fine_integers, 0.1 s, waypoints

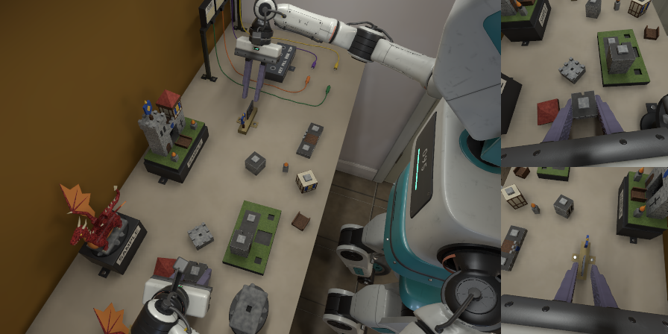R 591 -284 929, 2 42 -91, 100 -4 0, 28. L 546 269 879, 6 -56 -82, -99 -12 0, 44. Base. Camera 349 447 1715, 17 -51 -84, -95 -31 0
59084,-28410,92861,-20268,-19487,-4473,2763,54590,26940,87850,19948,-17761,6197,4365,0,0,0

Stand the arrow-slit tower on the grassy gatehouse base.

58995,-28429,92903,-20099,-19488,-4609,2763,54935,25991,92523,21488,-16320,6656,3363,2,14,0
